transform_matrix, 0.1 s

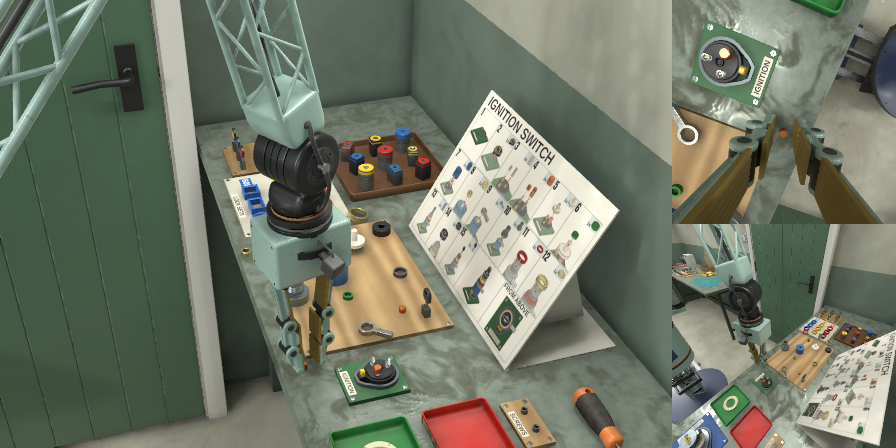R 577 319 35, 0 0 -100, -97 -24 0, 24. Base. Camera 348 -676 938, 23 80 -55, 96 -28 -2
matrix: 0.240 -0.971 0.005 0.577 -0.971 -0.240 0.000 0.319 0.001 -0.005 -1.000 0.035; gripper: 0.024
base: 0.000 0.000 0.000

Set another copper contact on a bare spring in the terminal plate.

matrix: 0.240 -0.971 -0.004 0.576 -0.971 -0.240 0.003 0.319 -0.003 0.003 -1.000 0.026
